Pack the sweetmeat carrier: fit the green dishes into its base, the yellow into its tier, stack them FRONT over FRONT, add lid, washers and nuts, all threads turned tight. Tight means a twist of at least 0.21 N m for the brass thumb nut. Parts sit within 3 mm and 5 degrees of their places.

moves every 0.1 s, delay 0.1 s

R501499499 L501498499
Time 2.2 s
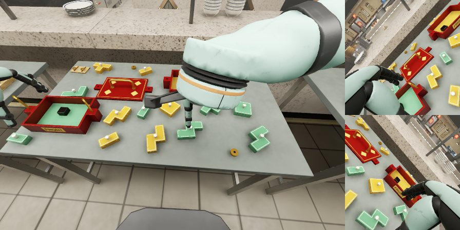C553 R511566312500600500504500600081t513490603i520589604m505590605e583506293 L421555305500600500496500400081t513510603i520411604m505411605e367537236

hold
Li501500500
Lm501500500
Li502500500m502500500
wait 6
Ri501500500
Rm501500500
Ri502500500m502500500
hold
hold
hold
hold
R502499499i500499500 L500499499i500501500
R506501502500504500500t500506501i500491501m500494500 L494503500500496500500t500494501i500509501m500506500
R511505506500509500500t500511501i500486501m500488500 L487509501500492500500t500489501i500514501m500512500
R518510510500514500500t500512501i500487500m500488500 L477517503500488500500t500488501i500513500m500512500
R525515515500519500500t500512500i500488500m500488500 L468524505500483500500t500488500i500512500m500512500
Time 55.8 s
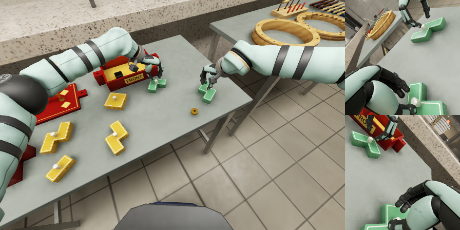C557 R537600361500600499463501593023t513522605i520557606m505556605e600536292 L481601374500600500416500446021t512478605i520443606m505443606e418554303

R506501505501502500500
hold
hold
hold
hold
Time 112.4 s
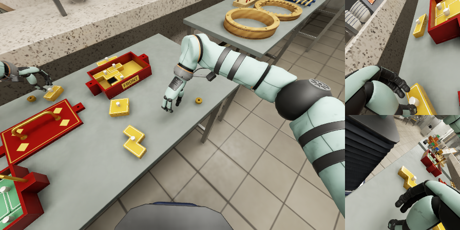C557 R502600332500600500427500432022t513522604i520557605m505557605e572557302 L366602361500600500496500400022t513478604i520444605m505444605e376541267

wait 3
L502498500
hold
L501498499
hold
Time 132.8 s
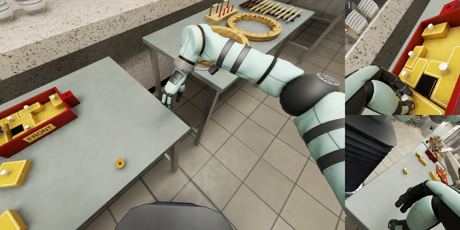C557 R502593332500600500427500432022t513522604i520557605m505557605e572554303 L353602306496600502538504407006t513471604i521454605m505451605e374517222

L501506499
L501502499
hold
hold
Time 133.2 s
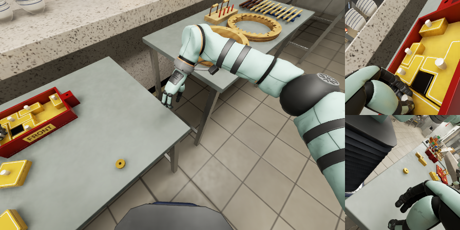C557 R502593332500600500427500432022t513522604i520557605m505557605e572554303 L353605306496600502538504407006t513471604i521454605m505451605e373518223

L501499499t500496499i499502499m500502499
Lt500499500i500501500m500501500
Lt500501500i500499500m500499500
Lt500502500i500498500m500498500
Lt500502500i500497500m500497500
Lt500503500i500497500m500497500
Lt500504500i500493500m500496500
Lt500502500m500498500
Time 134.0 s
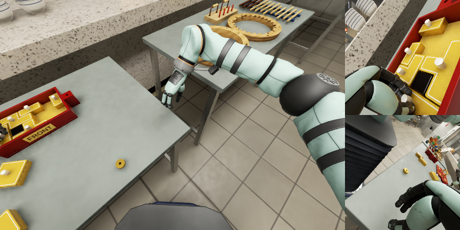C557 R502593332500600500427500432022t513522604i520557605m505557605e572554303 L353605306496600502538504407012t512474605i521451606m505447605e373518224

Li499496500
hold
hold
hold
L501493499
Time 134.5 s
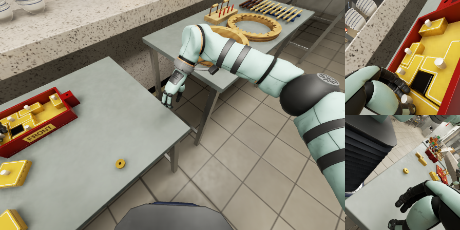C557 R502593332500600500427500432022t513522604i520557605m505557605e572554303 L353605306496600502538504407018t512476605i520445606m505445605e373518224

L501485499
L507480500500495499500
L517480501500485498500
L525482503499478498500t500502500i500498500m500498500
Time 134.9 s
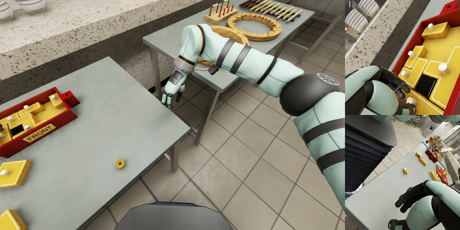C557 R502593332500600500427500432022t513522604i520557605m505557605e573554303 L354600306496600502541503409018t512476605i520445606m505445605e374517221

L527486504499475498500
L524490503500477498500
L518492502500483499500
L511494501499490499500
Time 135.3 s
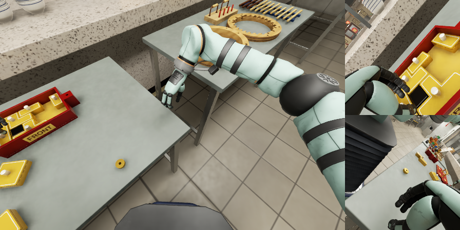C557 R502593332500600500427500432022t513522604i520557605m505557605e572554303 L365594307499600501569501428021t512478605i520443606m505444605e373517223

hold
L502498499500499500500
hold
hold
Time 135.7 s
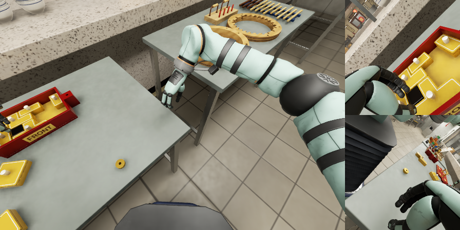C557 R502593332500600500427500432022t513522604i520557605m505557605e572554303 L368593308500600500576500435022t512478605i520443606m505443605e373517225

B500501504
B498505515
B496511531
B495516546
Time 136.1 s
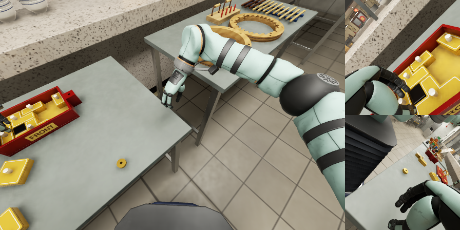C557 R502594331500600500427500432022t513522604i520557605m505557605e571554302 L367593308500600500576500435022t512478605i520443606m505443605e372517225

B493520557
B492522564
B492523566
B492522564
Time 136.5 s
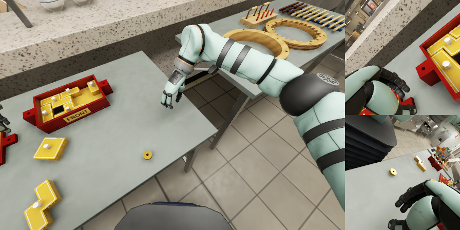C557 R502593331500600500427500432022t513522604i520557605m505557605e572554302 L368594308500600500576500435022t512478605i520443606m505443605e373517225

B493520557
B495516546
B496511532
B498505516
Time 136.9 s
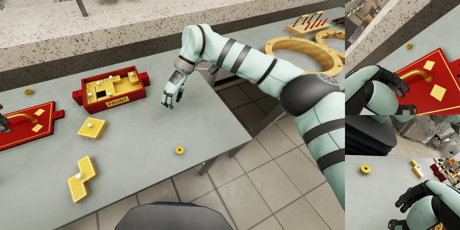C557 R503593332500600500427500432022t513522604i520557605m505557605e573554303 L368594308500600500576500435022t512478605i520443606m505443605e374517225

B500503509
B501507518
B501512534
B501517548
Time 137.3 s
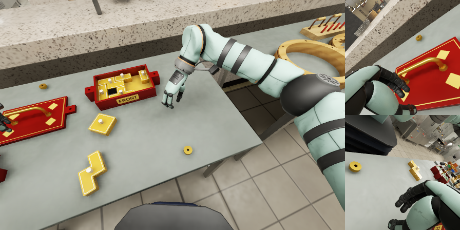C557 R502594332499600500427499432022t513522604i520557605m505557605e571554303 L368593308499600500576500435022t512478605i520443606m505443605e371518225

B501522558
B501524564
B501524566
B501523563
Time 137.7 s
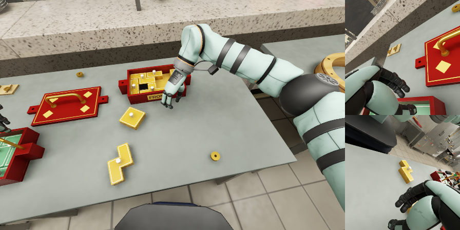C557 R502593331500600500427500432022t513522604i520557605m505557605e569553304 L368594308500600500576500435022t512478605i520443606m505443605e372517222

B501520555
B501516544
B501511529
B500505513
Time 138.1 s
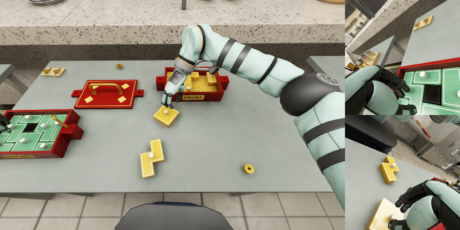C557 R503593331500600500427500432022t513522604i520557605m505557605e573554303 L368594308500600500576500435022t512478605i520443606m505443605e373517224

hold
hold
hold
hold
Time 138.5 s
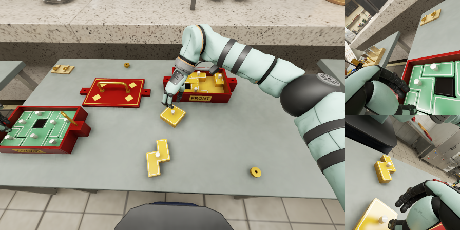C557 R502593332500600500427500432022t513522604i520557605m505557605e572554303 L368593308500600500576500435022t512478605i520443606m505443605e373517225

hold
hold
hold
hold
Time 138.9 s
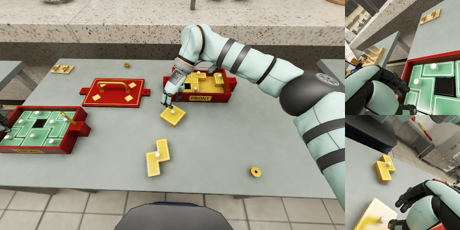C557 R502593332500600500427500432022t513522604i520557605m505557605e573554303 L368594308500600500576500435022t512478605i520443606m505443605e373517225

hold
R499506498
R498514498
R498516498
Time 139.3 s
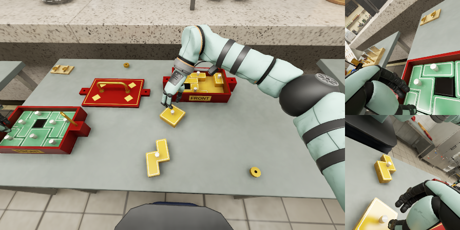C557 R502595331500600500427500432022t513522604i520557605m505557605e572554303 L368593308500600500576500435022t512478605i520443606m505443605e373517225

R499515498
R500509498
hold
hold
